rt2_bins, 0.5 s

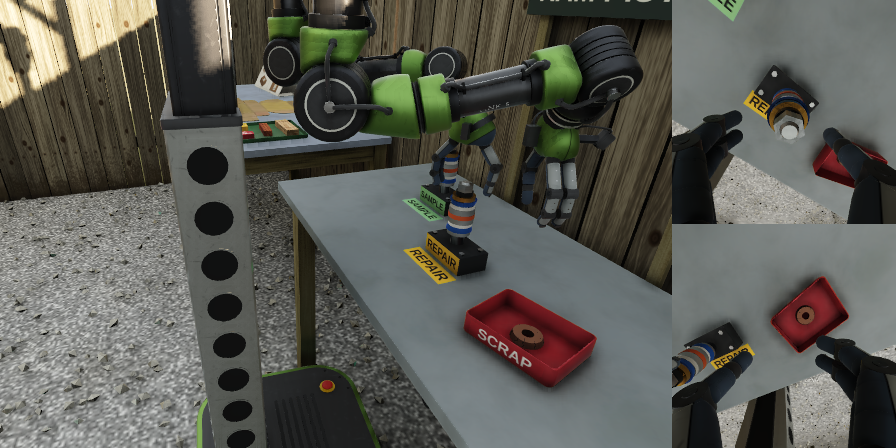R 396 -274 227, 0 -2 -100, -25 -97 2, 69, tips 0 -44 146, 12 43 146, -12 42 147. L 388 -62 187, 0 0 -100, 62 -78 -1, 89, tips 0 53 146, 12 -53 147, -12 -53 147. Base. Camera -107 -808 520, 25 86 -45, 96 -27 2

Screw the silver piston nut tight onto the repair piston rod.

0 127 128 128 128 128 128 115 128 128 128 128 128 128 128 128 128 129 128 128 128 128 128 73 128 128 128 128 128 128 128 128 128 128 128 128
